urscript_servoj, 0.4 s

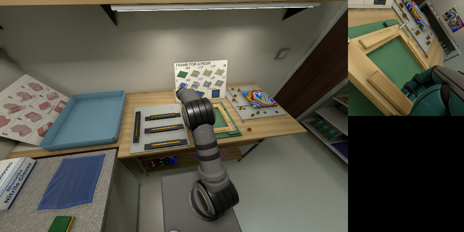R joints -16 37 -17 87 -29 67 103, 511 -81 67, -11 1 -99, -1 -100 -1, 31, tips 13 17 104, 18 60 105, 3 61 105. Torso joints 585. Base. Head -9 49. Camera 17 147 654, 65 -10 -75, -15 -99 0
servoj([-0.2732, 0.6495, -0.3014, 1.5210, -0.4997, 1.1630, 1.8013])
rq_move(158)
set_thumb([0.013, 0.017, 0.104])
set_index([0.018, 0.060, 0.105])
set_middle([0.003, 0.061, 0.105])
set_torso([0.585])
set_base([0.000, 0.000, 0.0000])
set_head([-0.1497, 0.8500])

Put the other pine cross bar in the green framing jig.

servoj([-0.2973, 0.6027, -0.3163, 1.5771, -0.5195, 1.1221, 1.8527])
rq_move(206)
set_thumb([0.015, 0.039, 0.098])
set_index([0.018, 0.046, 0.101])
set_middle([0.003, 0.052, 0.102])
set_base([0.000, 0.000, 0.0002])
set_head([-0.1492, 0.8476])
